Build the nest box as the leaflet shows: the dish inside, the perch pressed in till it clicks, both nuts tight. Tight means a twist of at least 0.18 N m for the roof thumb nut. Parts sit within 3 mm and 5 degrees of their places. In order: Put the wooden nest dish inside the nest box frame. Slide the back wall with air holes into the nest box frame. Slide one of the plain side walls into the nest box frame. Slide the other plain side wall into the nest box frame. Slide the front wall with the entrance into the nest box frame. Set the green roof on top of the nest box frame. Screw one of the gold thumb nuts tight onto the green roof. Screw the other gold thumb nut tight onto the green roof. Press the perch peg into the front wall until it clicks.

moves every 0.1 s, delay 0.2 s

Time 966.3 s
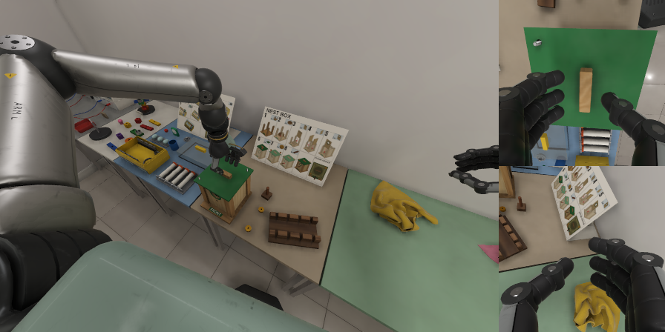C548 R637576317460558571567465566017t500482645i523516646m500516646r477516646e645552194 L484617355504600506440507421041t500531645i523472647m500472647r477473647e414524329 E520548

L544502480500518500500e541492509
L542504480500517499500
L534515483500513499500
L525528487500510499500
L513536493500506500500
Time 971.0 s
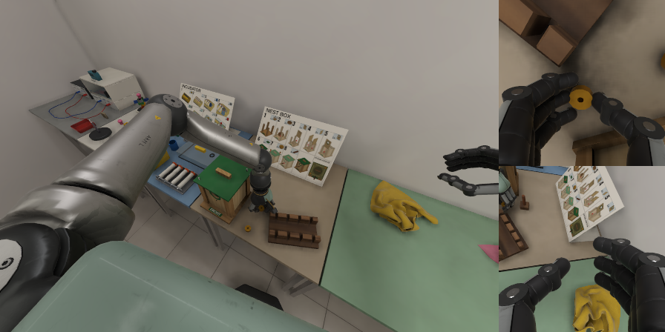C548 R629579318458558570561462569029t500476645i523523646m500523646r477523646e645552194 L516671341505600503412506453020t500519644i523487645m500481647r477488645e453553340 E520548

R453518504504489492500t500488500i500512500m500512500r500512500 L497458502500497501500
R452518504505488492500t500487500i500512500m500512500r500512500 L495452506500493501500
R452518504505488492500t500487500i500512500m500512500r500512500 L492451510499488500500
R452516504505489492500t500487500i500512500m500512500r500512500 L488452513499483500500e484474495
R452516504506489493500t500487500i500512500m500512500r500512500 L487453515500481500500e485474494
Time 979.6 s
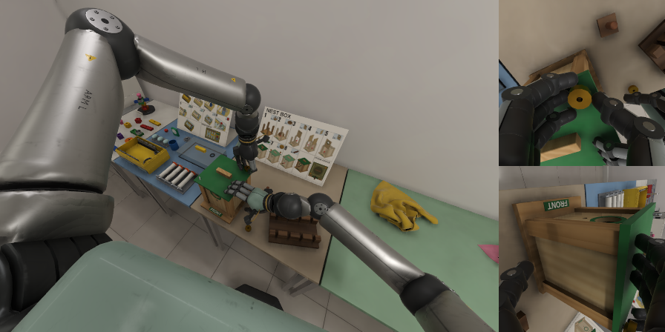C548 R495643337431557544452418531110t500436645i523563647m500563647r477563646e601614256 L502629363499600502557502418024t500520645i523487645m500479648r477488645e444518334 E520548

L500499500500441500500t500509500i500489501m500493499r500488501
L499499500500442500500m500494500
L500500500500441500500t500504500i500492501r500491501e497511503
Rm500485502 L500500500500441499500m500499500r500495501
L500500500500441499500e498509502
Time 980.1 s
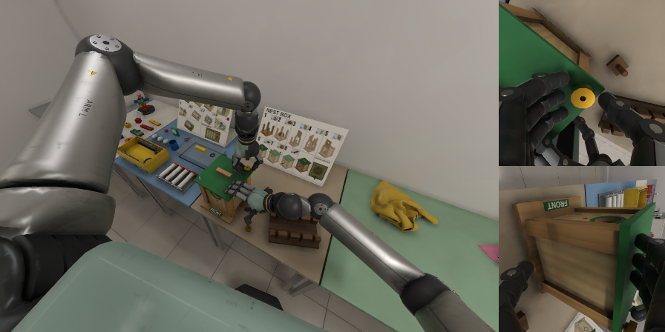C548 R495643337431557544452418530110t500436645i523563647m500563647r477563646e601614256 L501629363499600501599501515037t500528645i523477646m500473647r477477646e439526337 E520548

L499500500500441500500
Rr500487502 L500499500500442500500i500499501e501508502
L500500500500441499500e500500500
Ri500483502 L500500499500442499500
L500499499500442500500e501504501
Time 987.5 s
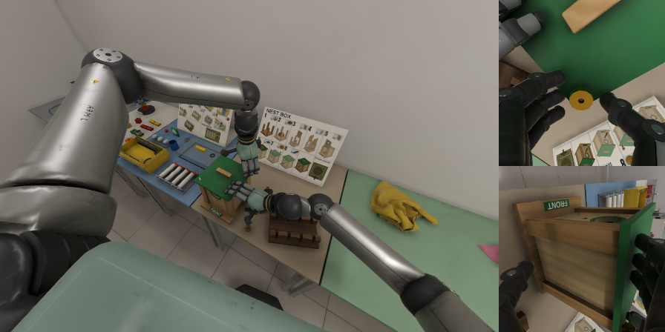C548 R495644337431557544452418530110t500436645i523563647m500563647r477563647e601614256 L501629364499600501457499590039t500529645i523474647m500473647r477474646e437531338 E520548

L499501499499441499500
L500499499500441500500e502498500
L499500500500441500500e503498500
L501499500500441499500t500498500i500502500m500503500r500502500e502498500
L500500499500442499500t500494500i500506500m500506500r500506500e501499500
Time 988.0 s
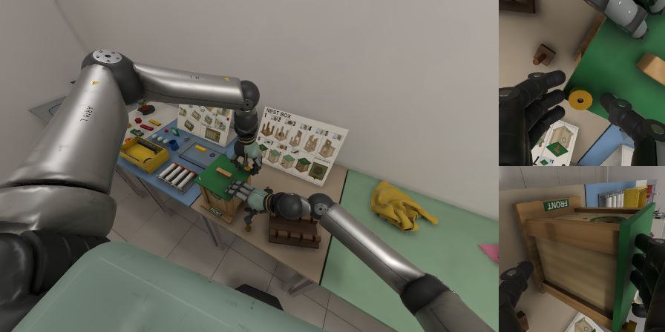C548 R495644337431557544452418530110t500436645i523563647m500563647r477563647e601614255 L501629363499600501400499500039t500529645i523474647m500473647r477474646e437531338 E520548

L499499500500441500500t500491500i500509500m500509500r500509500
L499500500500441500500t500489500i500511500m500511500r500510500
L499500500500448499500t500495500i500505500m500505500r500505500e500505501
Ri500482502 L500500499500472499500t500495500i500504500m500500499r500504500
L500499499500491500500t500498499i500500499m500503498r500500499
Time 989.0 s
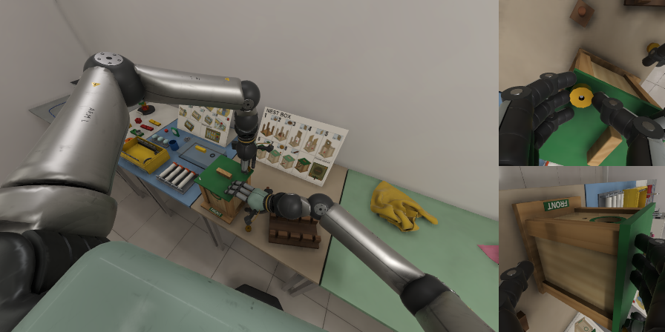C548 R495644337431557544452418531109t500436645i523563647m500563647r477563647e601614255 L501629363499600501481501402021t500519645i523486646m500480647r477485646e437533338 E520548

Ri500483502 L500499499500558500500m500509498
L501499500500558501500i500501500
L501500499500560501500e507489498
L500500499500560500500i500501500m500510497r500501500
L500499499500559500500e506487497
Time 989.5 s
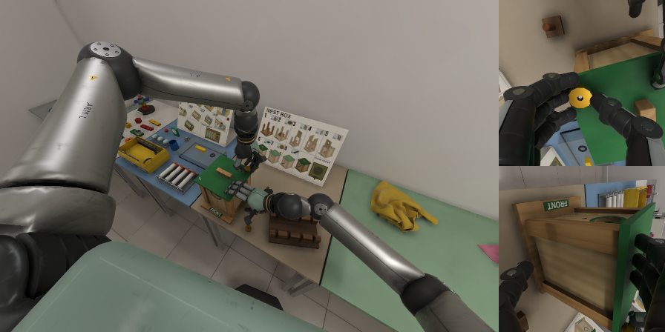C548 R495644337431557544452418531109t500436645i523563646m500563647r477563647e601614255 L501629364499600501413500450020t500518644i523488645m500480647r477488645e438528337 E520548

L500500498500559501500
L500500498500559501500
Rm500486502 L500499498500558501500e510488497
L500500498500557501500
L500499498500557501500e506495499
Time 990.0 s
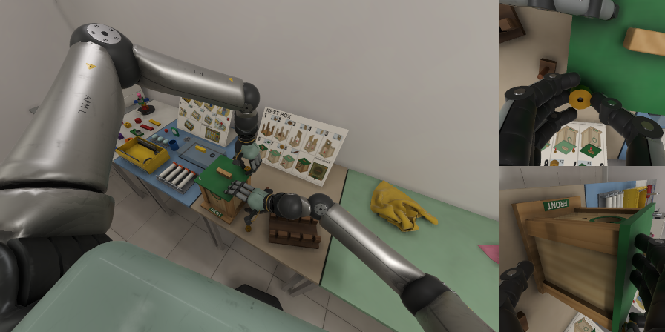C548 R495644337431557544452418530109t500436645i523563646m500563647r477563647e601614255 L501629364500600501418499557020t500518644i523489645m500480647r477489645e441522336 E520548

L499499498500557501500
Ri500483503 L499500498500556500500e501501500
L499500498500556500500e500504501
L499500499500556501500e501503501
L499499499500556501500e502502501
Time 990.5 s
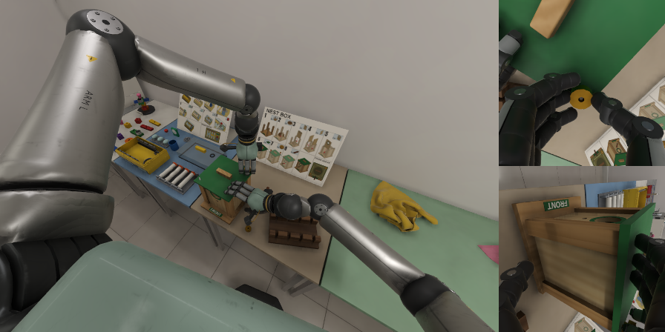C548 R495644337431557544452418530110t500436645i523563646m500563646r477563647e601614255 L502629364499600501511499599020t500519645i523489645m500481647r477489645e443518334 E520548

L499499499500557501500e501502501
L498500499500557501500e500503501
L498500499500556501500
L498499499500555500500e501500500
L498499499500556500500e500501501
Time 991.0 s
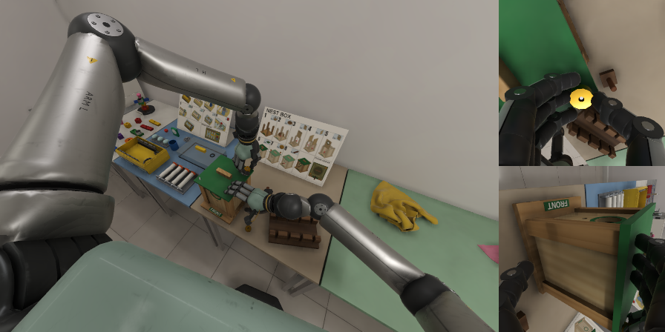C548 R495644337431557544452418530110t500436645i523563647m500563646r477563646e601614255 L502629363499600501593501537020t500519645i523489645m500481647r477489645e443519335 E520548

L498500500500556500500e500502501
L498500500500557501500
L499499500501556501500t500495499m500505499
Rr500488503 L499499500500558500500t500501500m500501500
L499499500500532500500i500499500m500499500r500499500e501500500
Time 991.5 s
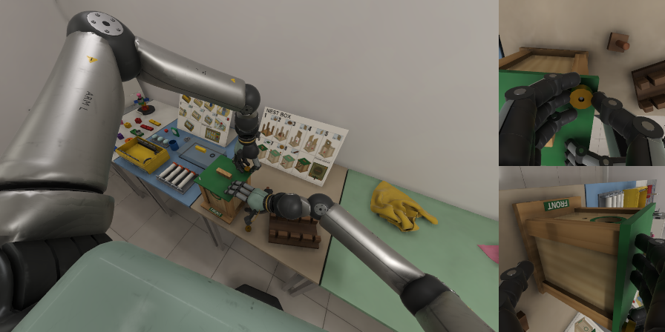C548 R495644337431557544452418530110t500436645i523563647m500563646r477563646e601614255 L502629363499600501577501437020t500519645i523489645m500481647r477489645e444518334 E520548

L499500500500485500500t500501500e491516506
L499500500500452499500t500501500i500498500m500499500r500498500e485528509
L499500500500442499500i500498500r500498500
L499500500500440500500t500505499i500494500m500495499r500494500
Rm500485503 L499499501500441500500t500509499i500488501m500493499r500488501
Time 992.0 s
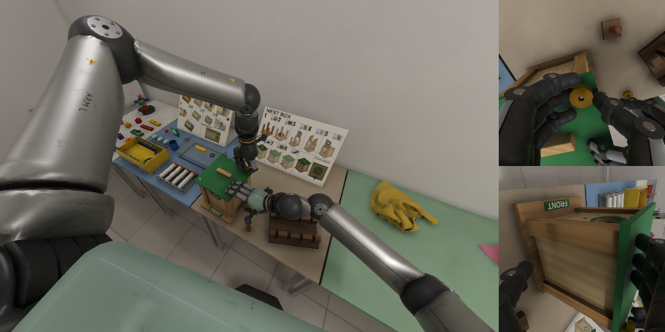C548 R495644337431557544452418531110t500436645i523563647m500563646r477563647e601614255 L502629363499600501567501426024t500521645i523488645m500479648r477488645e441521336 E520548

Rr500488502 L499500500500441500500i500488501m500494499r500488501e499511503
L500500499500441500500t500504500i500491501r500491501
Ri500482502 L500500500500441499500i500495501m500499500r500495501
L499500500500441499500e498510502
L499500500500442500500e502503501
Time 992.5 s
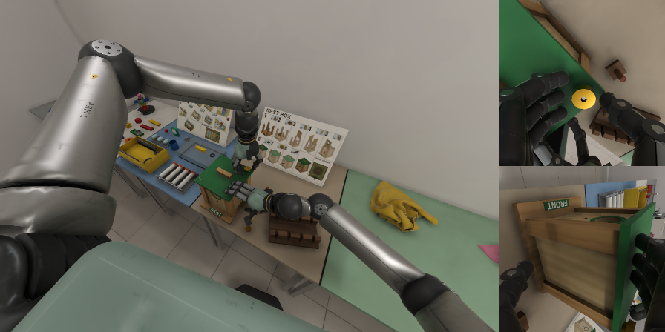C548 R495644337431557544452418530110t500436645i523563647m500563647r477563647e601614255 L501629363499600501596501528039t500529644i523476646m500473647r477476646e438529337 E520548

Rr500488501 L500500500500442500500i500499500e502499500
L500500499500441500500m500501500
Rm500485502 L500499499500441499500e501504501
Rr500488502 L500500500500441499500e503497500
L500499500500441499500
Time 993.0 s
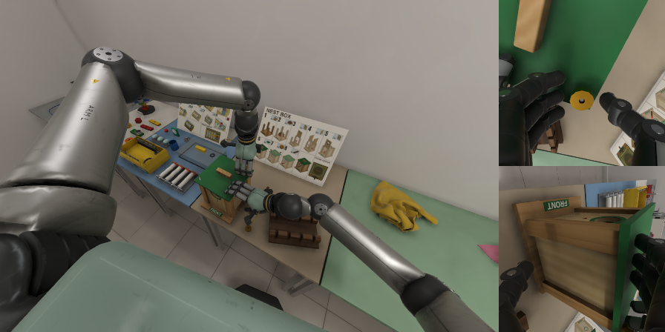C548 R495644337431557544452418530109t500436645i523563647m500563647r477563646e601614255 L501629364499600501515499599039t500529645i523473647m500472647r477473646e437532338 E520548

Rm500486502 L500499499500442500500e501500500
L499500499499441500500e503499500
L500499500500441499500e501500500
L500500500500441499500e501499500
L500500500500441499500
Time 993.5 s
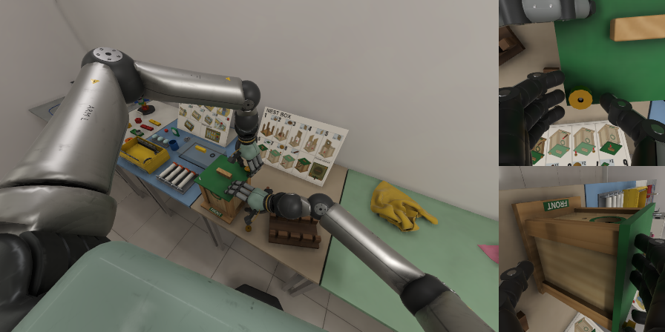C548 R495644337431557544452418530109t500436645i523563646m500563647r477563646e601614255 L501629363499600501418499557038t500529645i523473647m500473647r477473646e437531338 E520548

L500500499500441500500e501499500
L499500499500440500500t500497500i500503500m500504500r500503500
L500499500500442499500t500494500i500507500m500507500r500507500e502498500
Ri500483503r500489503 L499501500500441499500t500491500i500510500m500510500r500510500e502499500
L500499500500441499500t500489500i500510500m500505500r500510500
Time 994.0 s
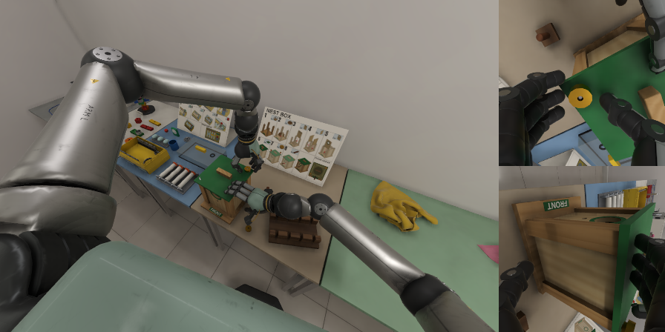C548 R495644337431557544452418530109t500436645i523563646m500563647r477563646e601614255 L502629363499600501413500451037t500529645i523473646m500474647r477474646e437531338 E520548

L500500499500454500500t500496500i500505500m500505500r500505500
L499500500500478500500i500504500m500500499r500504500
Lt500498499i500500499m500504499r500500499
Rr500488502 Lt500494498i500502499m500505498r500502499
Lt500491497i500503499m500507498r500503499
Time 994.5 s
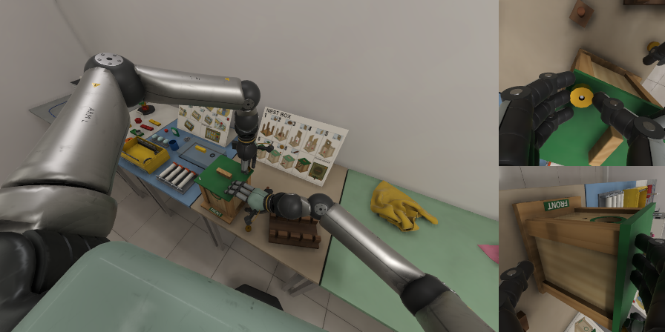C548 R495644337431557544452418530110t500436645i523563647m500563646r477563647e601614255 L501629364499600501481501402023t500521645i523484647m500480647r477485647e437533338 E520548

L500499499500514500500e502493499
L500499499500537500500t500491497m500507498
L500500500500553501500i500502499m500508498r500502499
L500499500500559501500m500509498e506488498
L501499500500559500500r500501500
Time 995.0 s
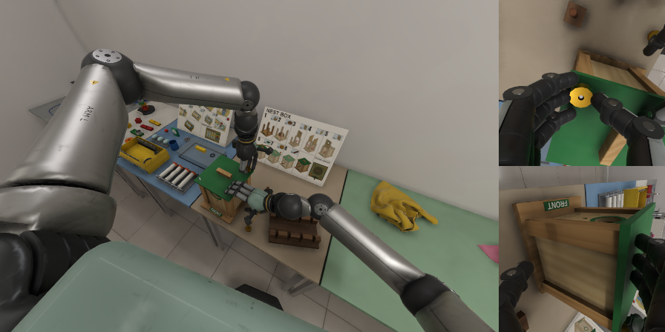C548 R495644337431557544452418530110t500436645i523563647m500563646r477563647e601614255 L501629363500600502457501410021t500519644i523487645m500480647r477488645e437531338 E520548

L501499499500559500500
L500499499500559501500e508489498
L500500499500559501500
L500500498500559501500e509487497
L500500498500559501500
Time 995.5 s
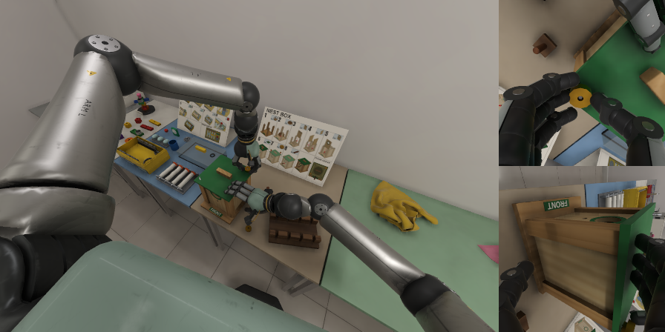C548 R495644337431557544452418530110t500436645i523563647m500563646r477563647e601614255 L501629364500600501400500500020t500518644i523488645m500480647r477489645e439525336 E520548

L500499498499559501500
Rr500488501 L500499499499557500500
L500500499500557500500e505496499
L499500498500556500500e503499500
Rr500488502 L499499498500556501500e502500500
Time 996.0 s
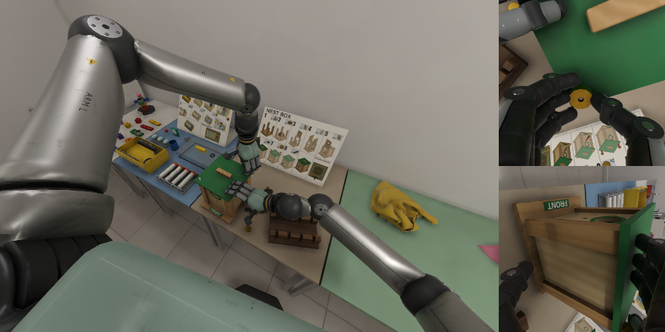C548 R495644337431557544452418530110t500436645i523563647m500563646r477563647e601614255 L501629364500600500456499590020t500519644i523488645m500481647r477489645e443519335 E520548

Ri500482502 L499499498501556501500e501503501
L499500499500557500500
L498500499500555500500e501502501
L499499499501556501500
L498499499500556501500e501502501
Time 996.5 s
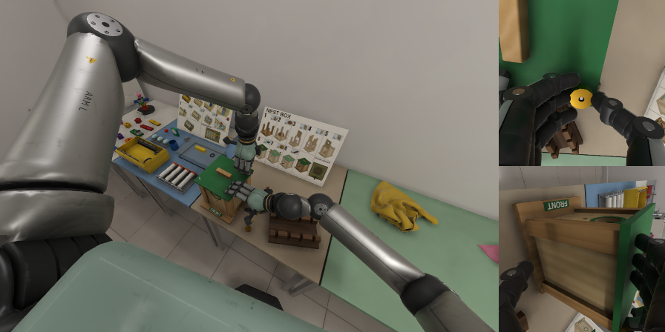C548 R495644337431557544452418530110t500436645i523563646m500563646r477563646e601614255 L502629363499600501557500582020t500519644i523488645m500481647r477489645e443518334 E520548

Rr500488503 L498499499500557501500
L498500499500557500500e499503501
Ri500482503 L498499499500555500500
L498499500500556500500m500509497e500503501
L499499500500556501500t500493498m500507498
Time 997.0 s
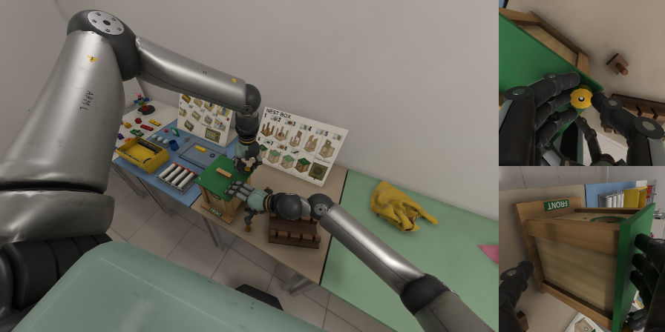C548 R495644337431557544452418530110t500436645i523563646m500563646r477563647e601614255 L502629363499600501599501490020t500519644i523488645m500481647r477489645e443519335 E520548

L498499500500558500500t500497499m500503499
Rm500485503 L499499499500555500500t500501500m500499500
L499500499500520500500i500499500r500499500e500503501
L499500500500474500500t500501500i500498500r500498500e491517506
L499500501500449499500t500501500m500500499e487528509
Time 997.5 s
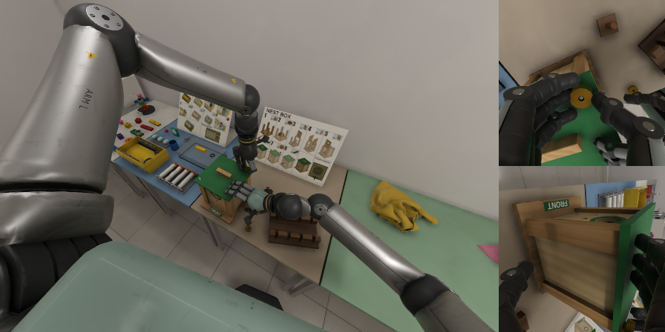C548 R495644337431557544452418530110t500436645i523563647m500563646r477563647e601614255 L501629363499600501539501408022t500520645i523488645m500480648r477489645e445516334 E520548

L499500501500445500500t500503500i500497500m500498500r500497500
L498500501500444500500t500507500i500492501m500494500r500492501
L499499500501444500500t500510500i500488502m500493500r500487501
Rr500488502 L500500500500444500500t500507500m500495499e498509502
L500500499500445499500t500503500i500493501m500498499
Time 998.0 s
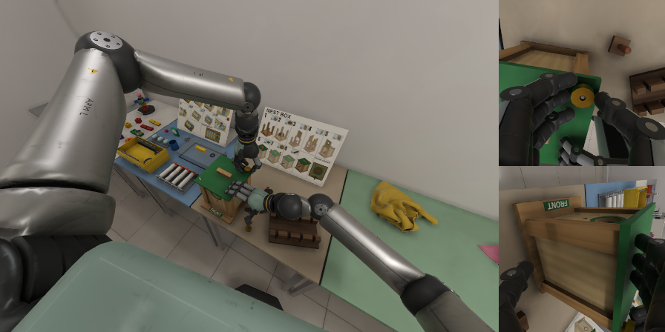C548 R495644337431557544452418530110t500436645i523563647m500563647r477563647e601614255 L501629364499600501593501464029t500524645i523484645m500477647r477485645e440526337 E520548

Rm500485502 L500499500500445499500t500499500r500497500
L499500500500445500500i500498500r500498500e499509502
L499500500500444500500t500499500e504501501
L501500500500445500500i500499500e501498500
L500500499500444499500
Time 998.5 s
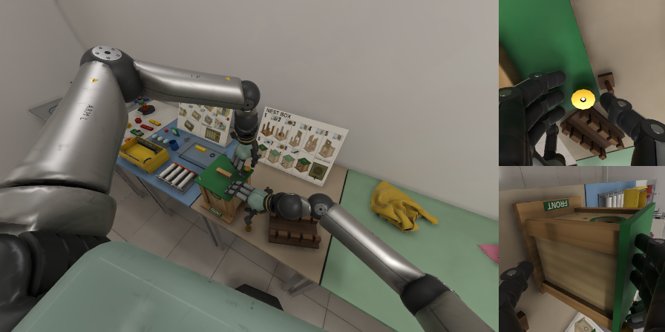C548 R495643337431557544452418530109t500436645i523563647m500563647r477563647e601614255 L501629364499600501577500564039t500529645i523474647m500473646r477474646e437531338 E520548

L500500499500445499500e499505501
Ri500482502 L499500500500444500500e503497500
L500499500500445500500e504498500
L500500500500445499500e502500500
L500500500500444499500e501500500
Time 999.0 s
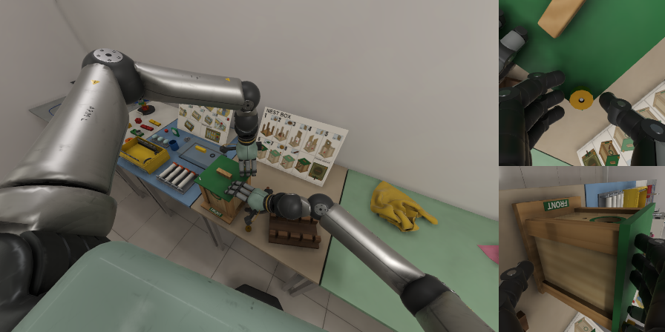C548 R495644337431557544452418530109t500436645i523563647m500563647r477563647e601614255 L501629363499600501482499598039t500529645i523473647m500473646r477473646e438531338 E520548

Rr500488501 L499499499500444499500
Rm500486502 L499500497500444499500e500500500
L499500497499444499500
L502499498500444499500e503498500
Rr500489502 L502501498500445500500e505497500
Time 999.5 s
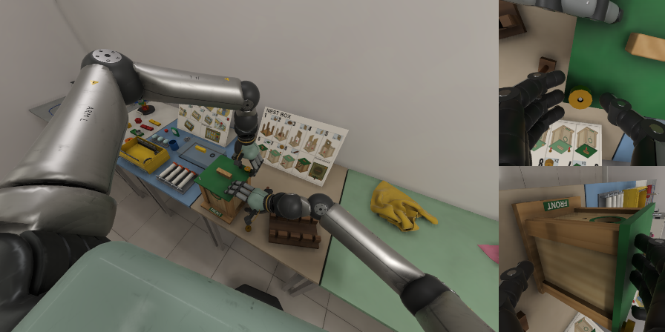C548 R495644337431557544452418530109t500436645i523563647m500563647r477563646e601614255 L501629363500600501406499533039t500529645i523473647m500473646r477473646e437531338 E520548

L503499498500444500500
L503499499499444499500e505501501
L503500500500444499500e504498500
L503499502500444499500
Ri500483503r500489503 L501500502500446500500
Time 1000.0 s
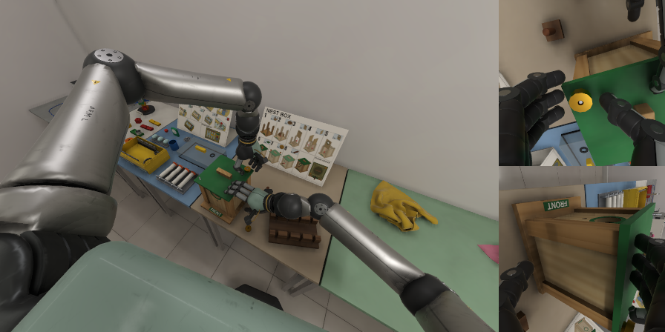C548 R495644337431557544452418530109t500436645i523563646m500563647r477563646e601614255 L503629362499600501425500434039t500529645i523473647m500473646r477473646e438531338 E520548

L500500503500463500500
hold
L500499500500498500500
hold
hold
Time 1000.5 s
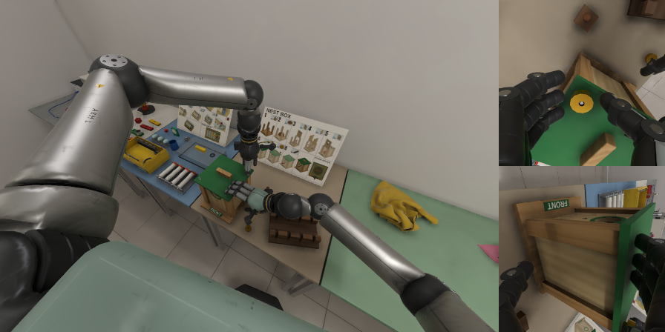C548 R495643337431557544452418530110t500436645i523563647m500563646r477563647e601614255 L504629363499600501491501400039t500529645i523473647m500473646r477473646e438534339 E520548

L500500499
Lt500499500i500501500m500501500
L500500499t500495500i500504500m500504500r500504500
Li500505500m500505500
Lt500495500i500505500m500505500r500504500
Rr500488502 Lt500495500i500505500m500505500r500504500
Lt500495500i500505500m500505500r500504500
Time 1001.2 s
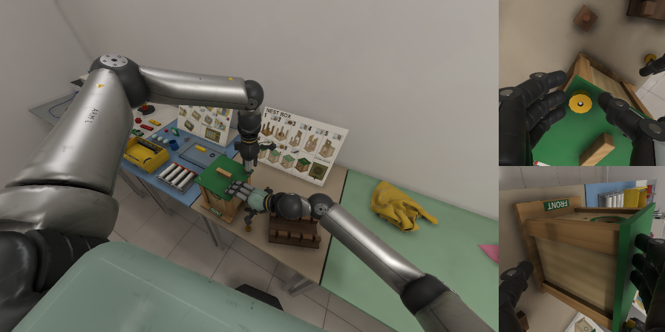C548 R495643337431557544452418530110t500436645i523563647m500563646r477563647e601614255 L504629363499600501491501400033t500526645i523476647m500475646r477476646e439534339 E520548

Lt500495500i500505500m500505500r500504500
Rm500486503 Lt500495500i500505500m500505500r500504500
Lt500495500i500505500m500499500r500504500
Lt500501500i500505500m500499500r500504500
Lt500501500i500505500r500504500
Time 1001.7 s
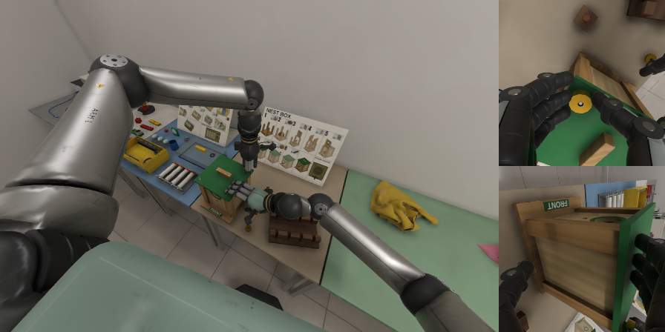C548 R495643337431557544452418530110t500436645i523563647m500563646r477563647e601614255 L504629363499600501491501400021t500520645i523483647m500481647r477481646e439534339 E520548

Li500505500r500504500
Li500505500r500504500
Rm500486502 Li500505500r500505500
Li500505500r500499500
Ri500482502 Lt500495498i500501499m500503499r500502499
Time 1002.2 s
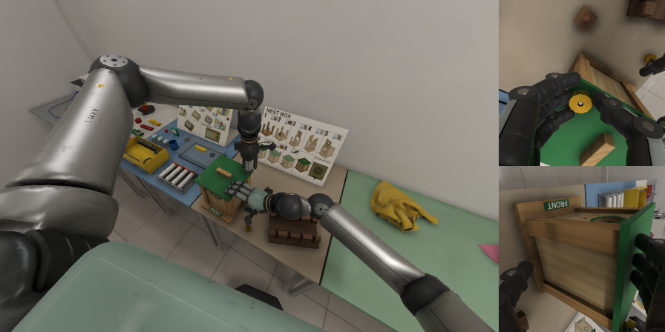C548 R495643337431557544452418530110t500436645i523563647m500563647r477563647e601614255 L504629363499600501491501400022t500520645i523490647m500480647r477486647e438534339 E520548

Lt500491497i500502498m500505498r500504498
Lt500491497i500502498r500505498
Rr500488501 Lt500490497m500506499r500506498
L500500499500508500500t500489496i500503499m500507498r500507498e503497500
L499500498500519500500t500488495r500508497
L499500498500530500500t500488495i500503499m500508497r500508497
